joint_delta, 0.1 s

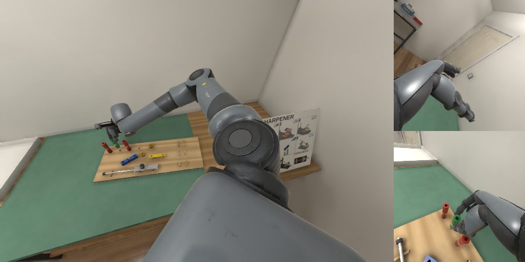R joints 69 62 -91 93 52 -35 89, 687 -185 943, 0 34 -94, 98 -21 -7, 5, tips 16 31 123, 25 60 124, 6 44 64, -14 42 56. L joints -46 80 68 137 -122 34 -40, 486 277 1347, 74 -67 -2, -66 -74 11, 96, tips 17 13 122, 29 -106 123, 6 -107 125, -18 -107 121. Torso joints 724. Base. Head -57 48. Camera 94 -66 1478, 37 -56 -74, -83 -55 0

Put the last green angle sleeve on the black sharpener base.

R522573503579500485477495t502511497i499489496m500500500r500500500 L500499500502498501501500 T501 B500500500 E501500
